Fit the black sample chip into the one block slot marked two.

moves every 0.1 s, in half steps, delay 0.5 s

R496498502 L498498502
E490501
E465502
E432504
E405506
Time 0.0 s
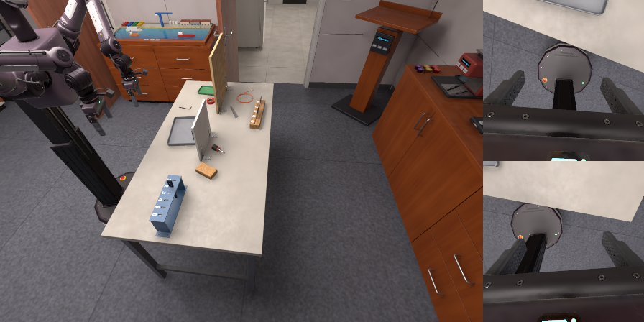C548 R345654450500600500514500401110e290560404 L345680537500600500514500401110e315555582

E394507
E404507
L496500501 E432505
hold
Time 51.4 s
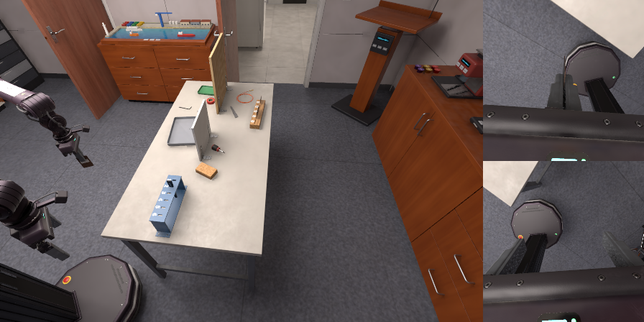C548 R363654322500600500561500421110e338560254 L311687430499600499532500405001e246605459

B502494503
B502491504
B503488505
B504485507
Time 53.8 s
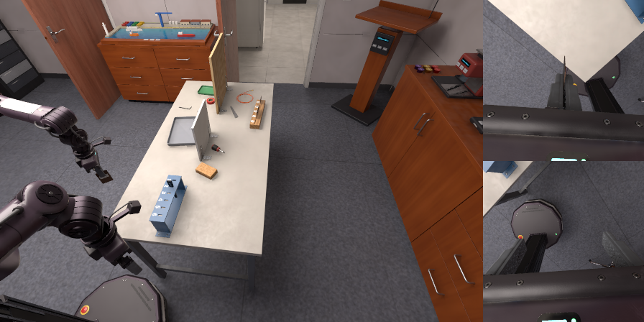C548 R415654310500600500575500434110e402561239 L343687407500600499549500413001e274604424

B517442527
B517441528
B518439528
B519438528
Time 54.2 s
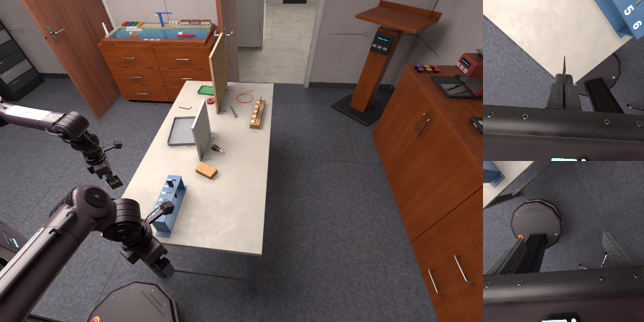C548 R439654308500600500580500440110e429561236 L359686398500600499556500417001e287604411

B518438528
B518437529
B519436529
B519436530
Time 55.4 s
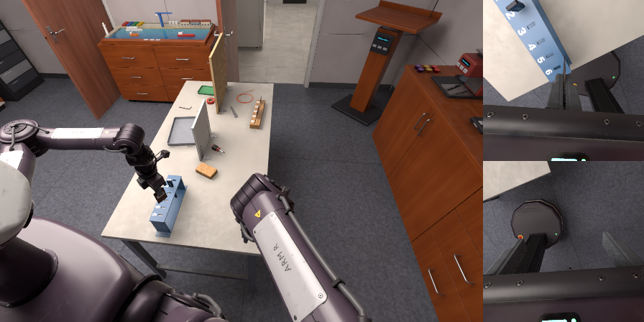C548 R510654314500600500593500463110e523561243 L410686381500600499575500434001e339604375

B519436530
B519437529
B519437529
B518438528
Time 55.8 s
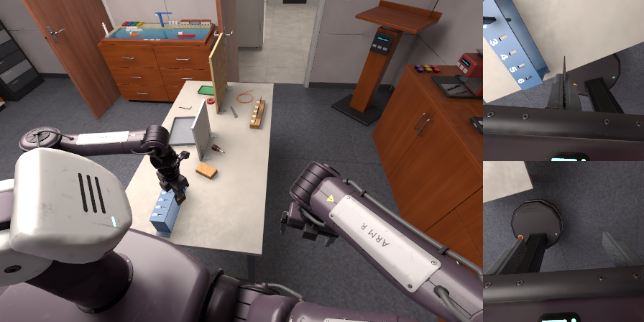C548 R539654322500600500596500473110e555561251 L433686378500600499582500443001e360604365

B518439528
B518440528
B517441527
B517442526
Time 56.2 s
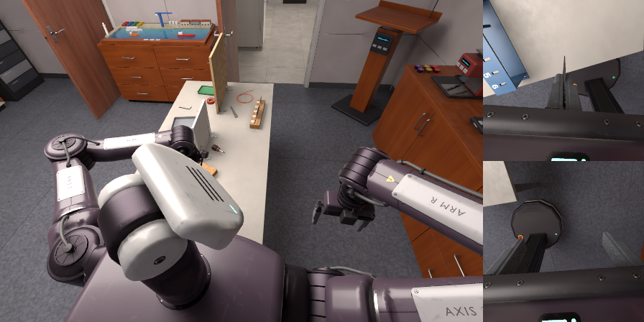C548 R560654330500600500598500481110e586561263 L450686378500600499586500449001e381604358

B517444526
B516445526
B515446525
B515448523
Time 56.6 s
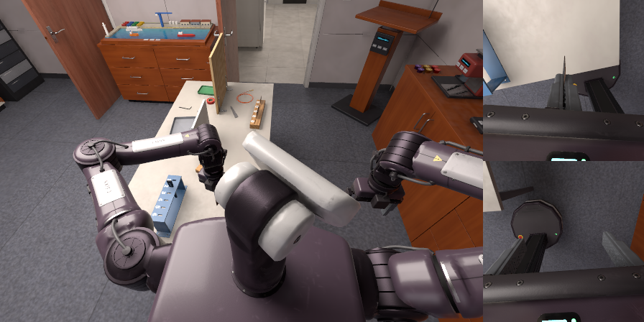C548 R586654343500600500600500490110e614561276 L471686379500600499591500458001e402604353

B515450522
B514452522
B513453522
B513455521
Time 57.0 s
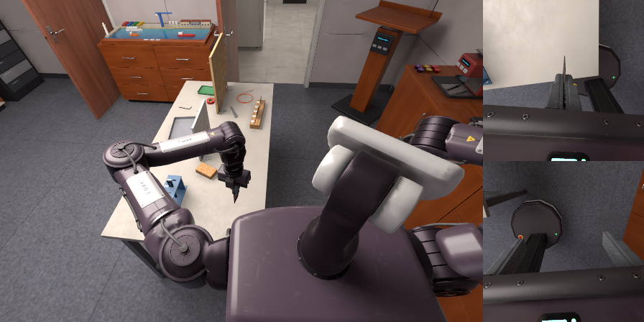C548 R605654355500600500600500499110e639561290 L488687381500600499594500466001e421604350

B512458520
B511460518
B511461517
B511464517
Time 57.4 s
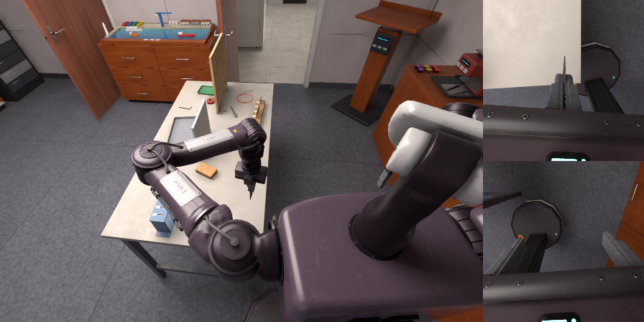C548 R622654366500600500600500506110e660561305 L503687385500600499596500472001e439604348

B510466516
B509468514
B508471513
B507474512
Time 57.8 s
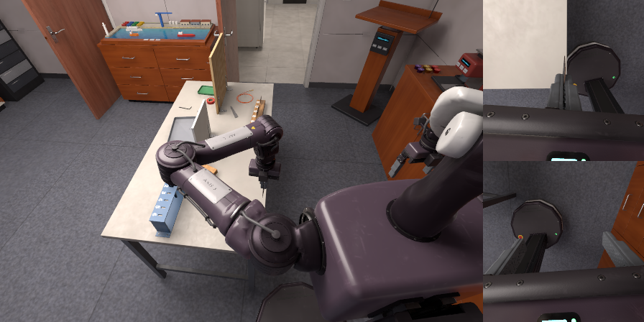C548 R635654377500600500599500512110e677561318 L515687388500600499598500478001e454604348

B506476511
B506479510
B505481509
B504484507
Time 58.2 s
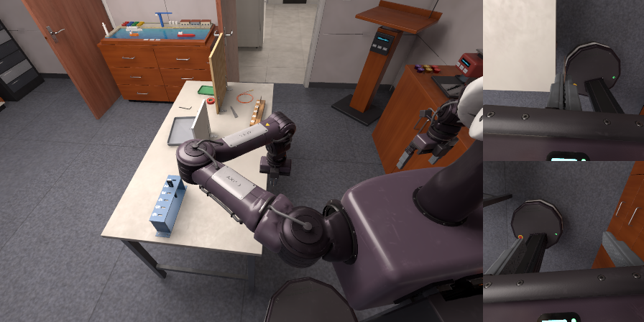C548 R645654386500600500599500516110e691561330 L524687392500600499599500483001e466604349

B504486506
B503489505
B502492504
B502495502
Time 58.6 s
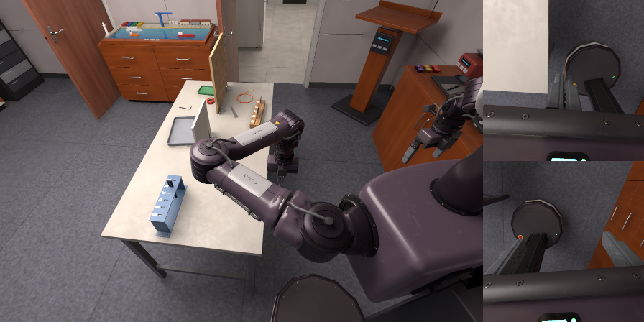C548 R651654392500600500598500520110e700561338 L531686394500600499599500486001e474604349

hold
hold
hold
hold
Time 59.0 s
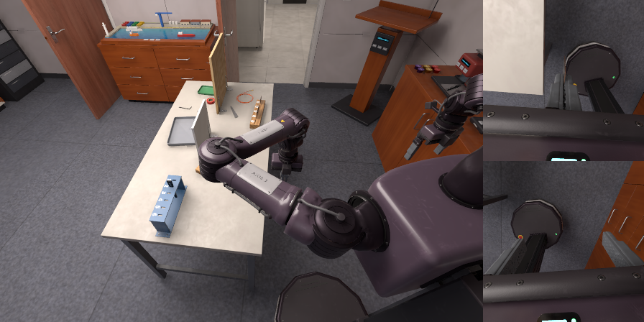C548 R655655396500600500598500521110e705561343 L535687396500600499599500488001e479604350

hold
hold
E503500
E520499
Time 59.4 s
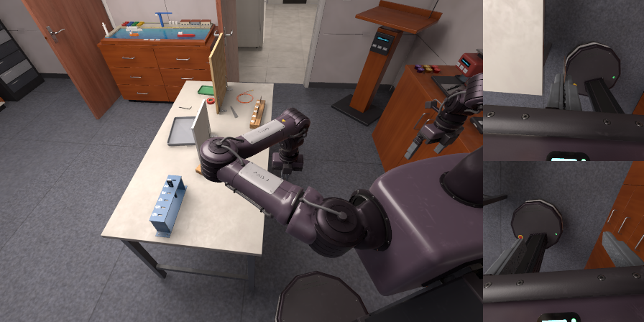C548 R655654397500600500598500522110e706561345 L535687396500600499599500488001e480604350

E550498
E584496
E611495
E626495
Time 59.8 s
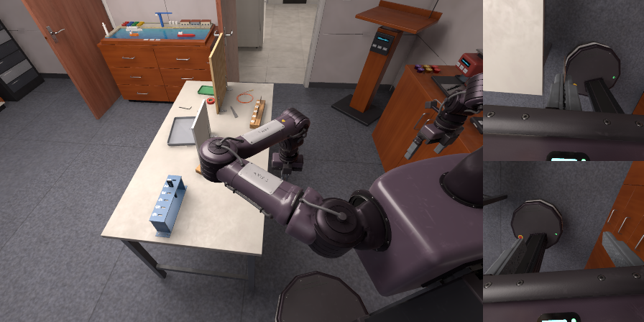C548 R655654397500600500598500521110e706561345 L535687396500600499599500488001e480604350

E625495
E609496
E579497
E545498
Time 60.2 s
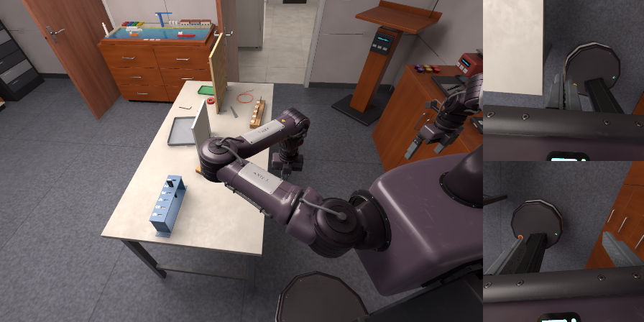C548 R655654397500600500598500521110e706561345 L535687396500600499599500488001e480604350

hold
hold
hold
hold
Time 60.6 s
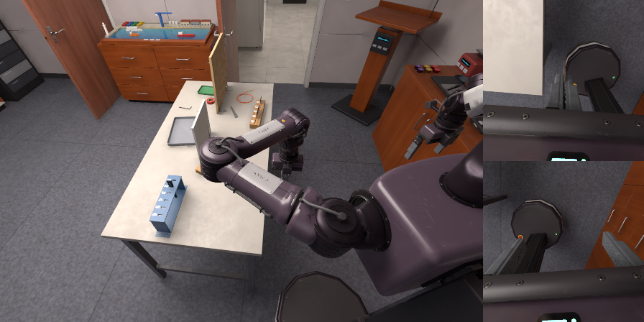C548 R655654397500600500598500522110e706561345 L535687396500600499599500488001e480604350

hold
hold
hold
B503500500
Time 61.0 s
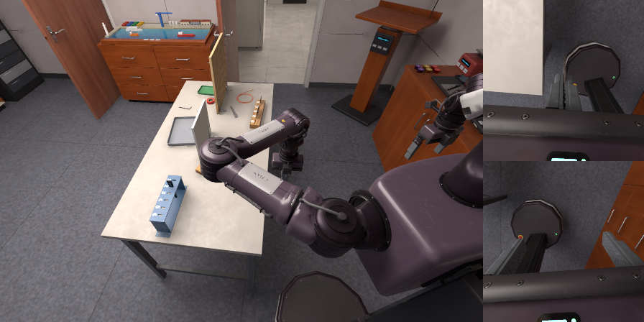C548 R655654397500600500598500522110e706561345 L535687396500600499599500488001e480604350

B507499499
B511499498
B515499498
B519498498
B523497498
B526497497
B529497496
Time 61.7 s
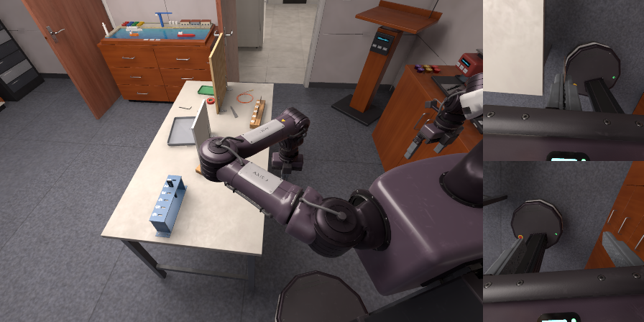C548 R655654398500600500598500521110e705561346 L535686397500600499599500488001e480604352

B533497496
B536497496
B539496495
B541496495
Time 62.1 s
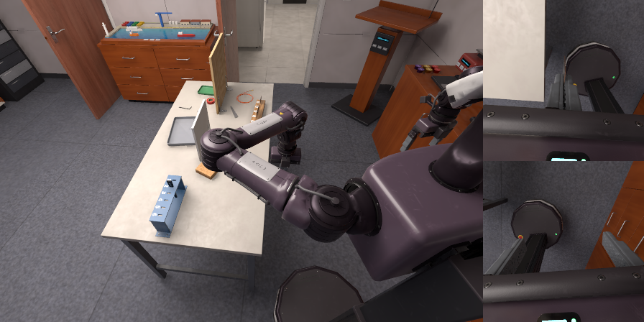C548 R655654406500600500598500521110e705560354 L534687406500600499599500487001e479605361

B543495495
B546495494
B548495494
B549495494
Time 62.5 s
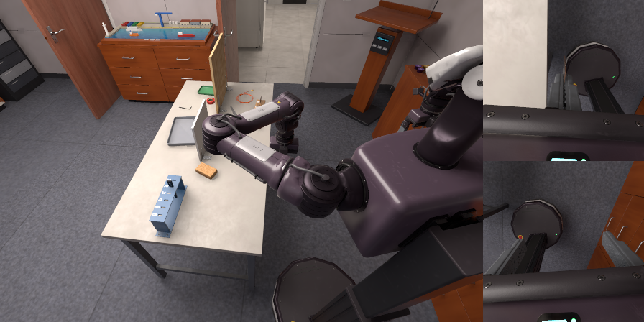C548 R654654419500600500598500520110e704561367 L534686421500600499599500486001e478604377

B550495494
B552495493
B553494493
B553494494
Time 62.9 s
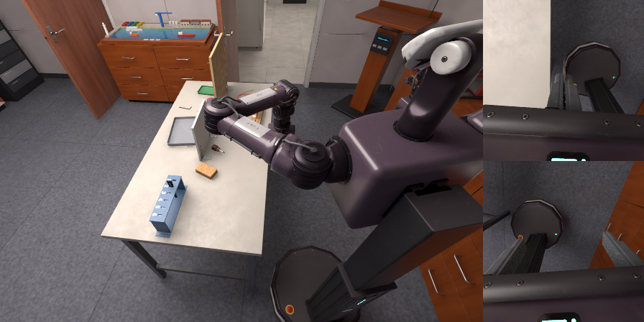C548 R654654438500600500598500518110e703561384 L534687442500600499599500485001e478604398

B553494494
B553494493
B552495493
B551495494
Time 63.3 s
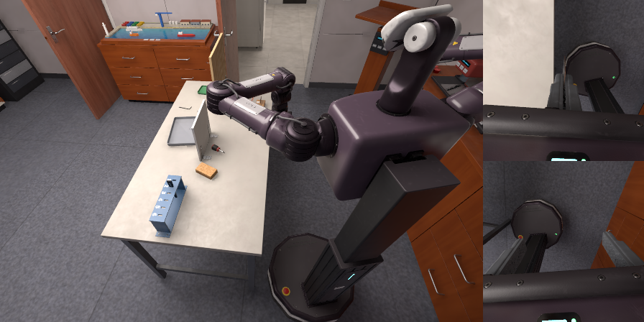C548 R654654457500600500599500516110e702561405 L534687462500600499599500483001e477604423

B551495494
B550495494
B547495494
B545495494
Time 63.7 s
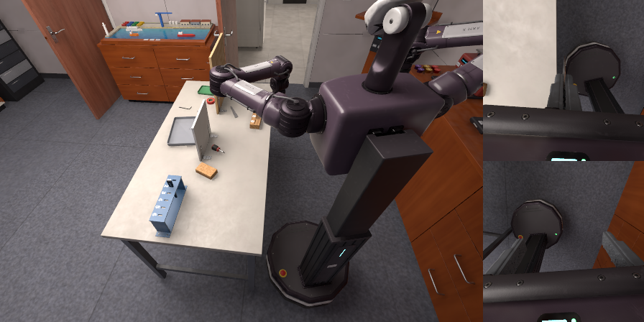C548 R655654482500600500599500514110e701561426 L535687491500600499598500481001e477604449

B544495495
B541496495
B538496495
B536496495
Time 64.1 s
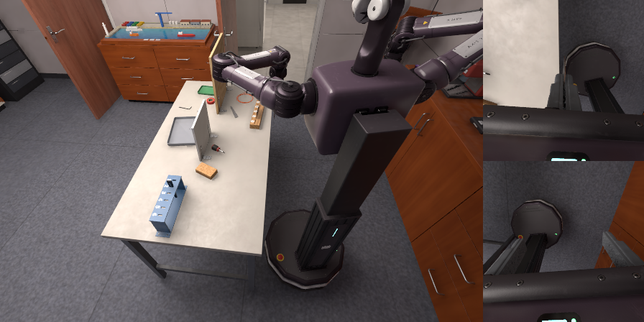C548 R656654504500600500599500512110e701561447 L536687515500600499598500479001e477604475

B533497496
B529498497
B525497497
B522497497
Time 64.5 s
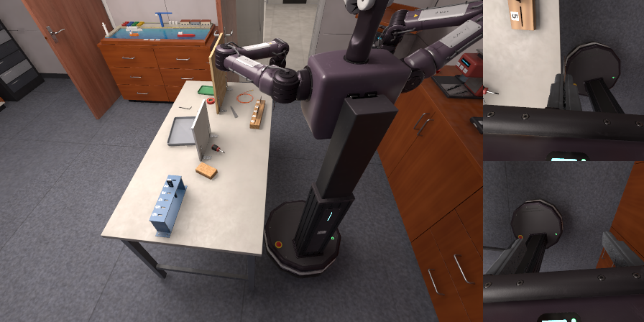C548 R658654523500600500599500510110e702561465 L538687535500600499597500477001e478604496

B519498498
B515499498
B510499499
B506499499
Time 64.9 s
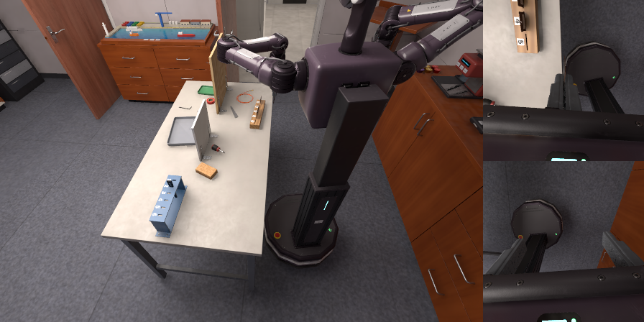C548 R659655537500600500600500509110e702561478 L539687551500600499597500476001e479604512

hold
hold
hold
hold
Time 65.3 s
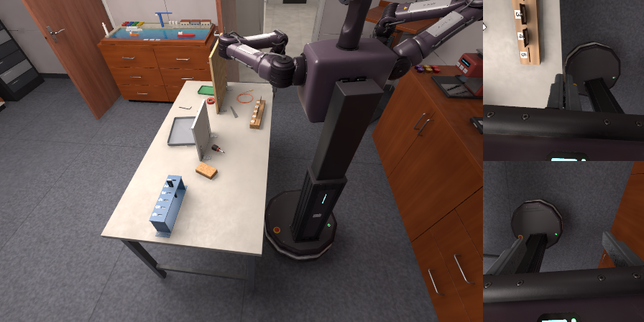C548 R659654545500600500600500508110e702561486 L540687560500600499597500475001e479604522

hold
L483524533500498500500e508490508
L468548565e519476516
L461554577500496500500e529476525
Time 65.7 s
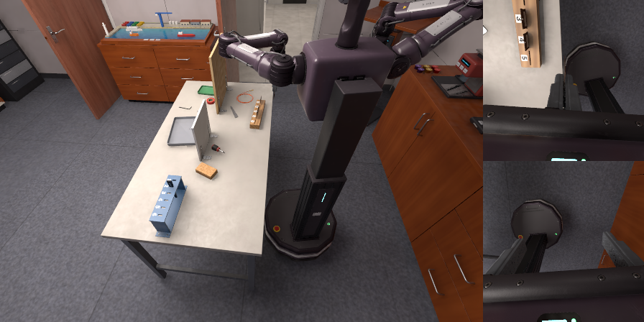C548 R660654546500600500600500508110e703561487 L540686561500600499597500475001e480604524

L459554577e531496527
L459554577502496500500e534514530
L461554575
L461552575502498500500
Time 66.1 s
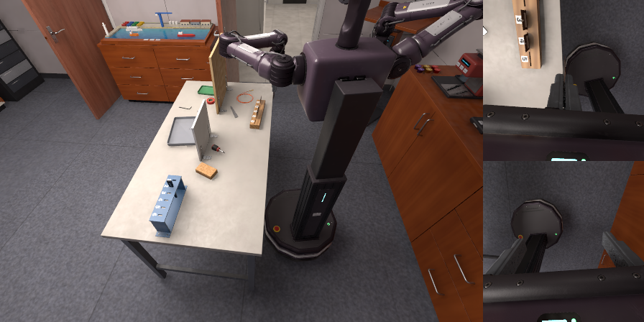C548 R660654546500600500600500508110e702561488 L539689564500600499597500476001e480604524

L464550570502496500500
L478530542
L494510511
L498498498
